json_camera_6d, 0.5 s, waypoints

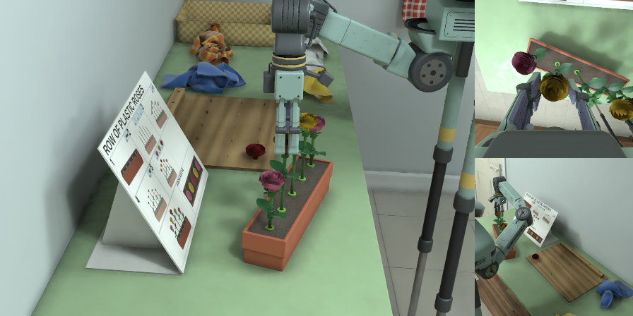R 95 -35 1366, -1 93 38, 0 -38 93, 46. Base. Camera 806, 3 -90 -44
{"arm": {"position": [0.095, -0.035, 1.366], "rotation": [-1.000, -0.009, -0.005, -0.001, -0.378, 0.926], "gripper": 0.046}, "base": [0.000, 0.000, 0.000]}

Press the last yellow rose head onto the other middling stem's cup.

{"arm": {"position": [0.095, -0.023, 1.374], "rotation": [-1.000, -0.009, -0.004, -0.001, -0.382, 0.924], "gripper": 0.037}, "base": [0.000, 0.000, 0.000]}
